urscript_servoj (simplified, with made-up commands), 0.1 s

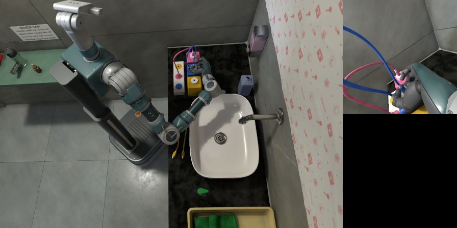R joints -6 43 13 100 111 -66 6, 450 -233 170, -13 92 -37, 99 14 1, 15, tips 17 26 106, 18 68 108, 6 44 74, -10 40 66, -21 39 59. Torso joints 686. Base. Camera -133 -755 1348, 22 32 -92, 67 -74 -10
servoj([-0.1057, 0.7584, 0.2294, 1.7498, 1.9347, -1.1564, 0.1044])
rq_move(216)
set_thumb([0.017, 0.026, 0.106])
set_index([0.018, 0.068, 0.108])
set_middle([0.006, 0.044, 0.074])
set_ring([-0.010, 0.040, 0.066])
set_little([-0.021, 0.039, 0.059])
set_torso([0.686])
set_base([0.000, 0.000, 0.0000])

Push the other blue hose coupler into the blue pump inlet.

servoj([-0.1657, 0.7914, 0.3248, 1.7756, 1.9460, -1.1468, 0.0482])
set_thumb([0.017, 0.026, 0.107])
set_index([0.017, 0.069, 0.108])
set_ring([-0.010, 0.041, 0.066])
set_base([0.000, 0.000, -0.0002])
